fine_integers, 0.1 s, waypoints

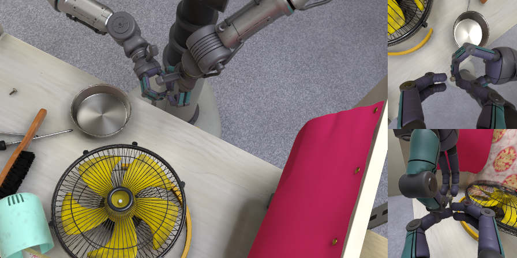R 351 32 174, 59 79 -18, 81 -55 22, 0, tips 0 -6 84, 8 4 85, -8 5 85. L 345 38 186, 7 -29 -95, -73 -67 15, 14, tips 0 13 84, 8 -12 85, -8 -12 85. Camera 778 126 913, -46 -2 -89, -33 93 15
35140,3232,17405,-17774,-11651,-16592,0,0,-641,8408,760,397,8516,-760,535,8519,34465,3758,18633,26573,-11328,2665,1414,0,1327,8440,760,-1215,8470,-760,-1220,8470

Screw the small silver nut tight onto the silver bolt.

35040,3230,17497,-17769,-11596,-16549,0,0,550,7316,760,-496,8016,-760,-759,7337,34343,3503,18633,28453,677,913,1477,0,1285,8436,760,-1206,8476,-760,-1151,8449
